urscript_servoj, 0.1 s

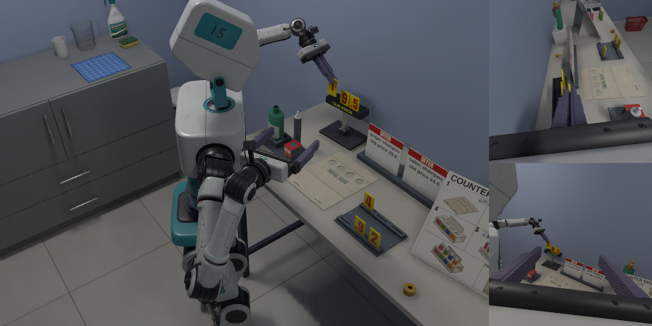R joints -18 59 85 136 -40 69 -11, 269 -250 481, 59 81 -7, 81 -59 4, 128. L joints 98 84 -87 85 -48 70 -56, 515 403 270, 47 -63 -62, -80 -60 0, 3. Torso joints 387. Base. Camera 115 -1384 1323, 1 78 -63, 100 -5 -4
servoj([-0.3209, 1.0325, 1.4830, 2.3716, -0.7038, 1.2024, -0.1892]) # right
rq_move(0) # right
servoj([1.7157, 1.4730, -1.5141, 1.4819, -0.8442, 1.2187, -0.9844]) # left
rq_move(249) # left
set_torso([0.387])
set_base([0.000, 0.000, 0.0000])

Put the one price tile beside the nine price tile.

servoj([-0.3201, 1.0313, 1.4849, 2.3716, -0.7028, 1.2042, -0.1888]) # right
servoj([1.6825, 1.4465, -1.5246, 1.4067, -0.8220, 1.2118, -1.0495]) # left
rq_move(255) # left
set_base([0.000, 0.000, 0.0004])
